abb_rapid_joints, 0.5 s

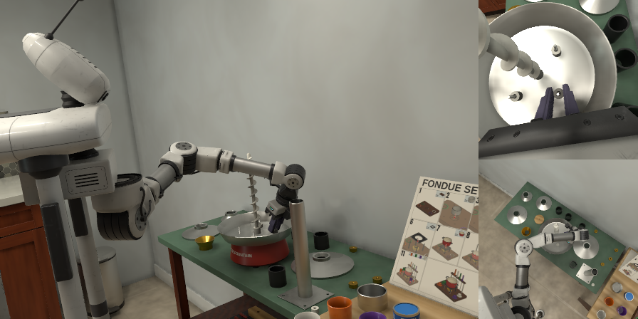R joints -62 105 108 89 93 99 -143, 708 297 104, -26 45 -85, 87 50 0, 19. Torso joints 564. Base. Camera 343 -1229 652, 17 97 -19, 97 -19 -11
MoveAbsJ [-62.4,105.2,107.7,89.2,92.8,98.6,-143.1], vmax, fine, tool0;
g_MoveTo 18.6;
Set_torso [564.4];
Set_base [0.0,0.0,0.0];

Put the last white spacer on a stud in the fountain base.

MoveAbsJ [-62.4,105.1,107.8,89.2,92.8,98.4,-143.1], vmax, fine, tool0;
g_MoveTo 31.6;
Set_base [-0.1,0.1,0.0];
